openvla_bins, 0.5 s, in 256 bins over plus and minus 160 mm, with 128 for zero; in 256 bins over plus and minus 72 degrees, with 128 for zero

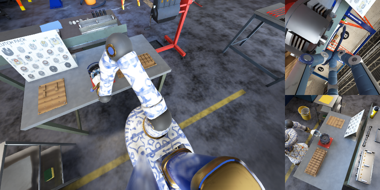R -338 -174 706, -44 -73 53, -7 -56 -83, 0, tips 0 -8 146, 4 4 146, -5 4 145. Base. Camera 689, 0 -47 -88

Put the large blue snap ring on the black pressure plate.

128 132 138 125 130 127 97 128 128 128 128 128 128 128 128 128 128 128 128
